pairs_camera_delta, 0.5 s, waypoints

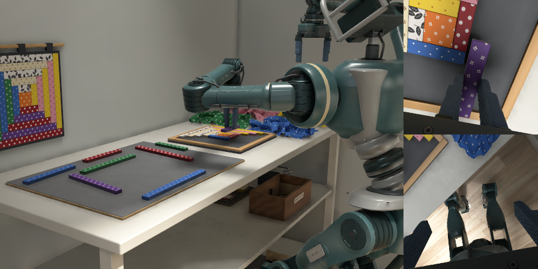R 394 -270 1675, -1 97 22, 89 -9 44, 110. L 105 -35 1706, -1 98 22, 85 12 -52, 21. Base. Camera 419, 1 -97 -22

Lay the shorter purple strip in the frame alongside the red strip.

R: position x=+0 y=+0 z=+0 | L: position x=+29 y=-9 z=+42 rotation rx=+0.4 ry=+0.0 rz=+0.0 grip=-5 | base forward=+0 left=+0 turn_left=+0.0
